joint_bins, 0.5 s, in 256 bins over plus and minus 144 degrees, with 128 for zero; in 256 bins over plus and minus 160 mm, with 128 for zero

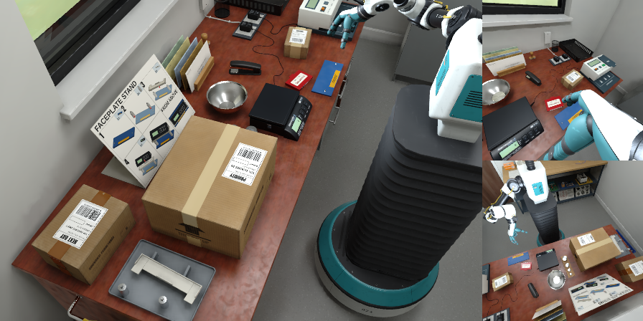R joints 23 59 131 -132 111 -82, 395 -293 341, 25 34 -91, 46 -86 -19, 96, tips 15 -12 123, 24 105 124, 6 106 125, -10 40 66, -22 39 60. Torso joints 383. Base. Camera 344 1051 1284, 19 -59 -79, -96 -29 -1

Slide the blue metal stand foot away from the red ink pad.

128 129 128 128 127 128 255 128 128 128 128 128 128 128 128 128 128 128 128 128 128 128 128 132 116 129
